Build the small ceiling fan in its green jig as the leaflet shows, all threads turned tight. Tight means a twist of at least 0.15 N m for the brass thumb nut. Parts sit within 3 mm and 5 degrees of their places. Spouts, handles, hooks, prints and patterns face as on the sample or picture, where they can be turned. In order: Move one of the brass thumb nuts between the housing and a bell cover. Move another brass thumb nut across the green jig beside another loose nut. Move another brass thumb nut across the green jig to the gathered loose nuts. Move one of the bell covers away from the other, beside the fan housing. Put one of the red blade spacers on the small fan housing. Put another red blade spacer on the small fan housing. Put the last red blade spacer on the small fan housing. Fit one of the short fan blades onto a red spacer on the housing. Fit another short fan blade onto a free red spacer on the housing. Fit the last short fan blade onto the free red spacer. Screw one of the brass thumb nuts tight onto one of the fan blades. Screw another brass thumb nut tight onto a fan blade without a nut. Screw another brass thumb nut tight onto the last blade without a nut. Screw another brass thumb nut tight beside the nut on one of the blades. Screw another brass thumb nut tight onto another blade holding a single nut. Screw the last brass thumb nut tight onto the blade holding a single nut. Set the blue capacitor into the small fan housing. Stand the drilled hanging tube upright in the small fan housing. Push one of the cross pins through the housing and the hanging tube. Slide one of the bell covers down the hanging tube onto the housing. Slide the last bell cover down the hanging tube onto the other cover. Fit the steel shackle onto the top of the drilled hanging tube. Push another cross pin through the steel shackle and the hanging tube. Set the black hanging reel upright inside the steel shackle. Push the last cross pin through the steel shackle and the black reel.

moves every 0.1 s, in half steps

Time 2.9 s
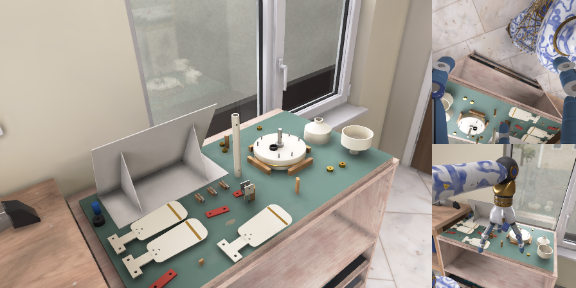C531 R642581392500600501415500447142t500418647i571541647m429541647e650537313

hold
R500494500
R500482500e500482500
R500466500e500464500
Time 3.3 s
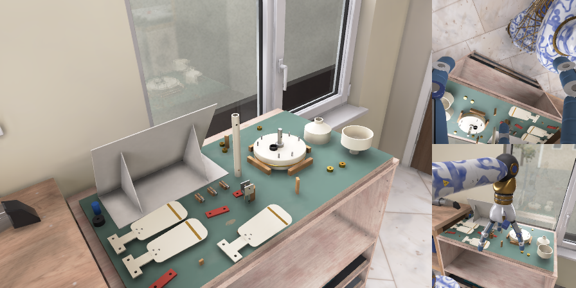C531 R642578392500600501415500447142t500418647i571541647m429541647e650536313

R500452500e500454500
R500446500e497454501
R500448500e497456501
R500456500e499458502
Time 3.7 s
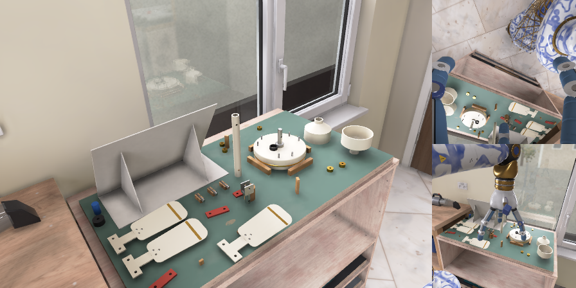C531 R643568392500600501415500447142t500418647i571541647m429541647e650526313

R500462500e500460500
R500472500e503460499
R500486500e503474497
hold
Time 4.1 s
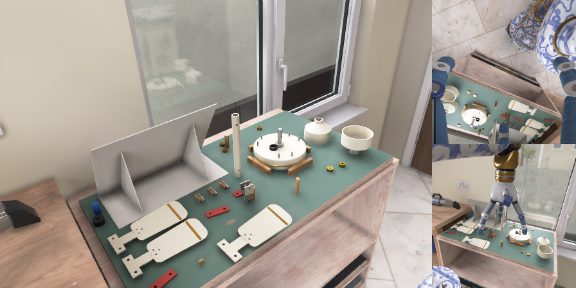C531 R643562392500600501415500447142t500418647i571541647m429541647e650519313

hold
hold
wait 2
B504499500
B510498501
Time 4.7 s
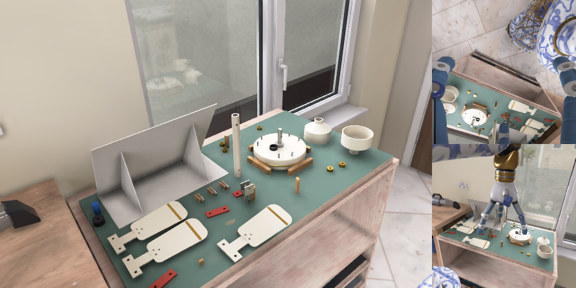C531 R643562392500600501415500447142t500418647i571541647m429541647e650519314

B517497502
B524495503
B530494504
B535493505
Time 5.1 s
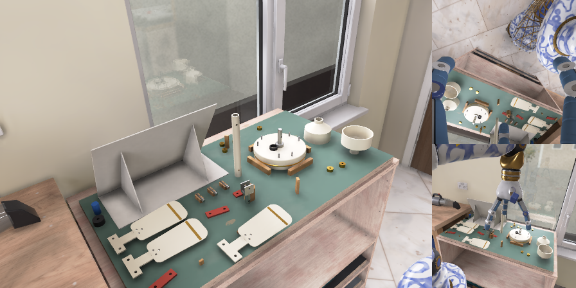C531 R638562401500600501415500447142t500418647i571541647m429541647e646519323

B540492505
B544491505
B547490505
B549490506
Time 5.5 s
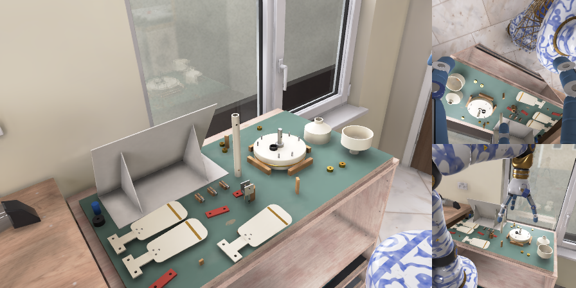C531 R630562419500600501416500445142t500418647i571541647m429541647e640519341

B550490506
B550490506
B548490506
B546490506
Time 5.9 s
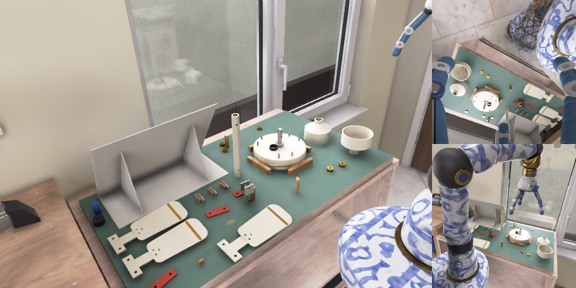C531 R620562440500600501417500444142t500418647i571541647m429541647e631519361

B543491505
B538492505
B533494504
B527495503
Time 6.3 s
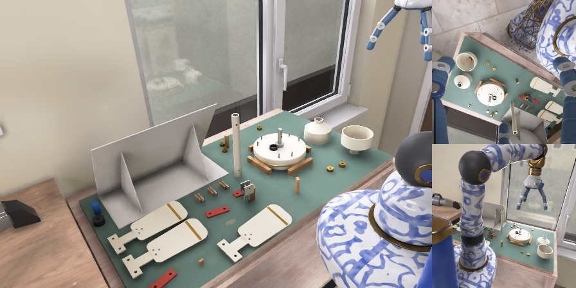C531 R612562456500600501418500443142t500418647i571541647m429541647e625519377

B521496502
B514497502
B506498501
hold
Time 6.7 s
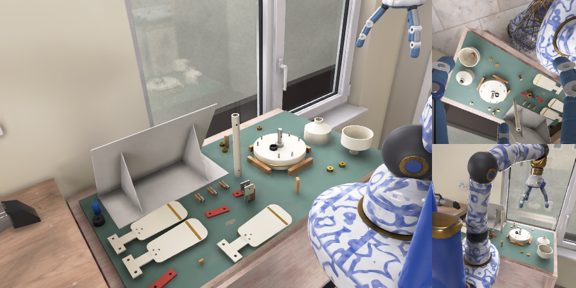C531 R609563462500600501418500442142t500418647i571541647m429541647e622519383

hold
hold
hold
hold
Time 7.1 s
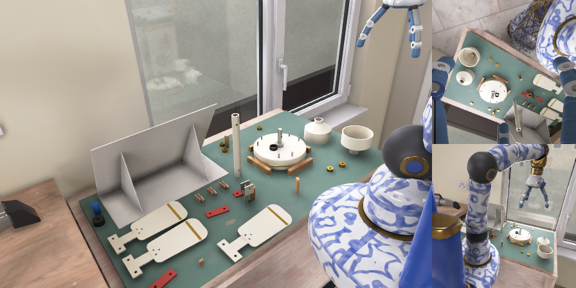C531 R610562461500600501418500442142t500418647i571541647m429541647e622519383

R487502501499508502500
R473506504499516502500
R460508508499520502500
R453508510499524504500
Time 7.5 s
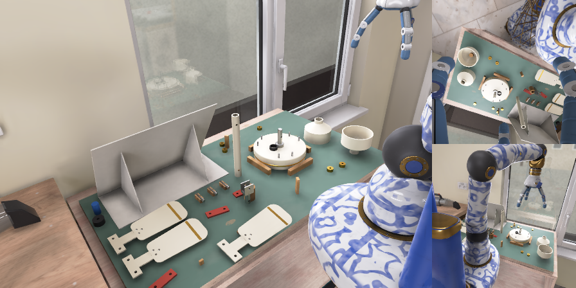C531 R604563462499600500413499450142t500418647i571541647m429541647e619518384

R446510511498530506500
R438510510497536507500
R434512511498536506500
R434512511498536506500
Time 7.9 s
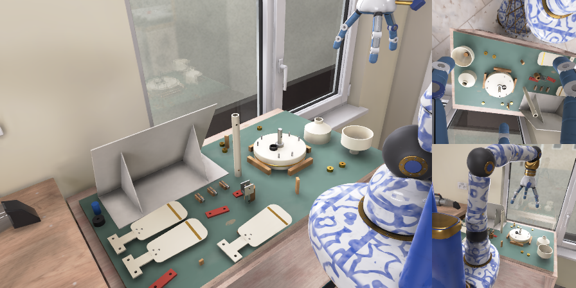C531 R593565464495600499405495470142t500418647i571541647m429541647e611515387

R433512512497536507500
R433512512495538507500
R433512512495538507500
R434512511495538507500
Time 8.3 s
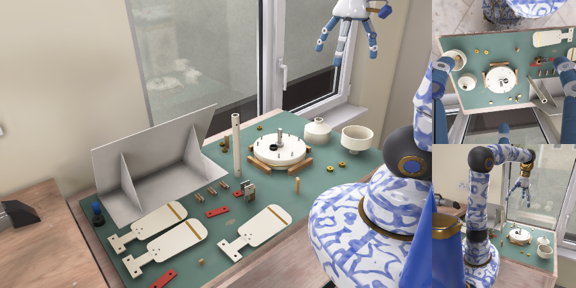C531 R577568467490599498400490501142t500418647i571541647m429541647e603514390

R434512511495536507500
R433512512493536506500
R433512512493536506500
R435514511493536506500
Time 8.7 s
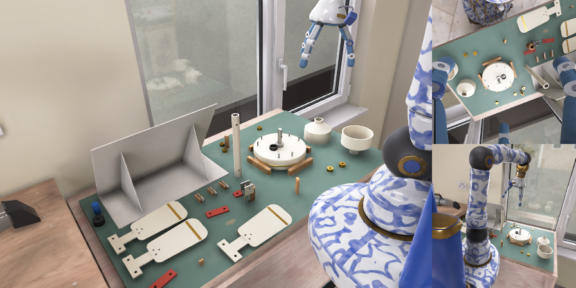C531 R562571470485599497405487528142t500418647i571541647m429541647e595513394

R435514511493536506500
R433512512493536506500
R433512512493536506500
R435512511492536505500
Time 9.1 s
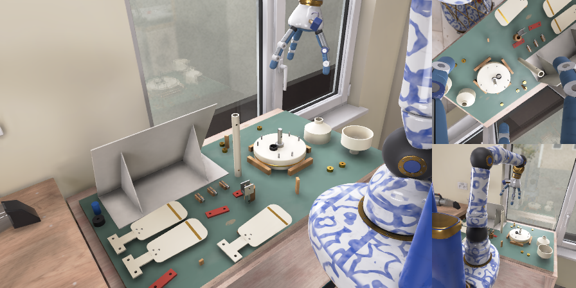C531 R550573472481598496415486550142t500418647i571541647m429541647e587514398

R435512511492536505500
R433514512492536505500
R434514511492536505500
R434512511492536505500
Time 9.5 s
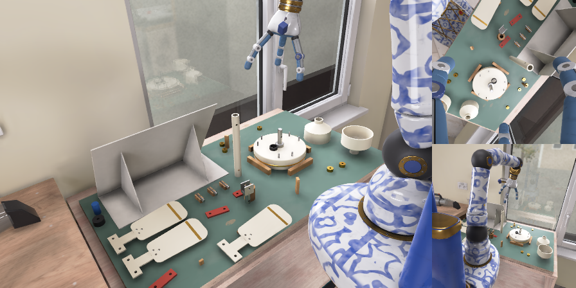C531 R534577475476597495434488575142t500418647i571541647m429541647e579515402

R433512512490536505500
R435512513490534505500
R433512512490534505500
R434512511490534505500
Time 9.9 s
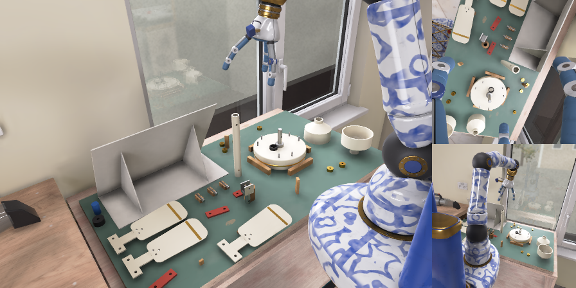C531 R519579477473596494456493590142t500418647i571541647m429541647e569518407

R434514511490536505500
R433514512487536506500e454520514
R435512513487536506500
R433512512488534504500
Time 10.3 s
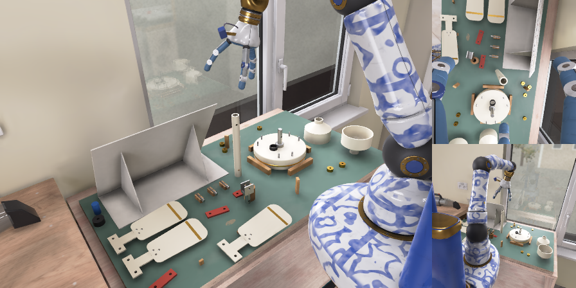C531 R504582480468594493482501598142t500418647i571541647m429541647e559522411

R435514511488534504500
R434514511487536506500
R433514512487534506500
R435512513486534503500
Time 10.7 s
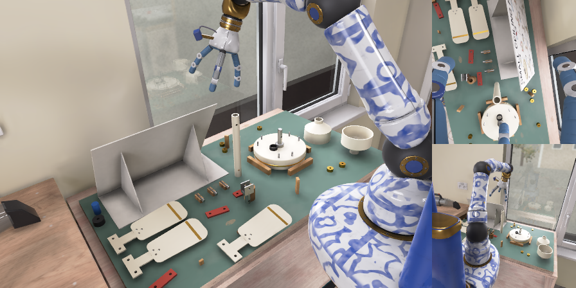C531 R490585482464593492507511599142t500418647i571541647m429541647e550528415

R435514513486534503500
R434514511485534505500
R434512511485534505500
R435512513485534505500
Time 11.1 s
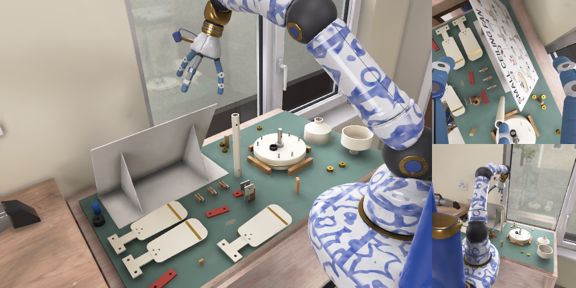C531 R475588485460591491532523592142t500418647i571541647m429541647e542536421

R435514513483532504500
R437512512483532504500
R442512512486530503500
R450510508488526504500
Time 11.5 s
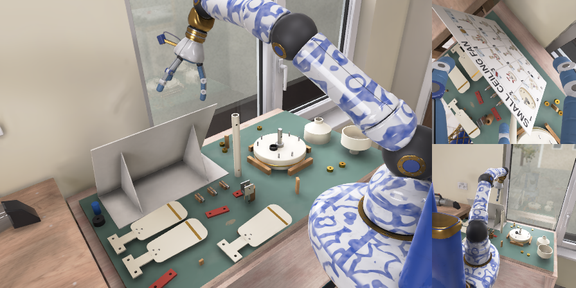C531 R462590487456589491551534579142t500418647i571541647m429541647e536547428

R458508507490520505500
R465506508490518503500
R469506507491516501500
R474504505493512502500
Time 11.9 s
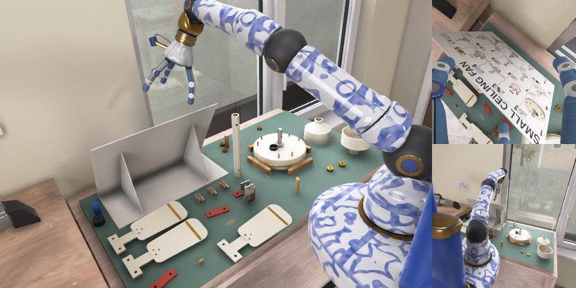C531 R454592489454588490561540568142t500418647i571541647m429541647e534555434

R484502502
R496500500499502502500
hold
hold
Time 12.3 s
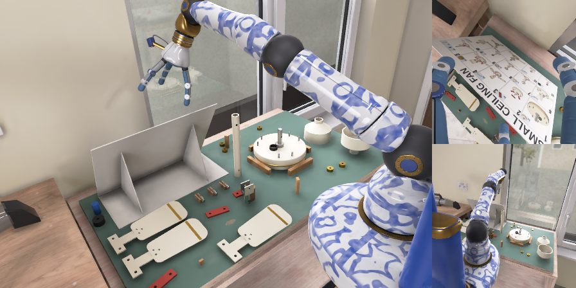C531 R452592489453588490563541566142t500418647i571541647m429541647e533558436

hold
hold
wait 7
R509506514504496500500
R517514528509490499500
